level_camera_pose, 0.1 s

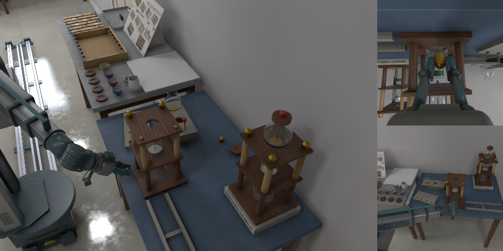R -239 923 781, 63 69 34, -48 0 88, 22. Camera 1011, 0 67 75, 100 1 0
R440731445563569534452500588022

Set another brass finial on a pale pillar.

R440716439557572540443500582013
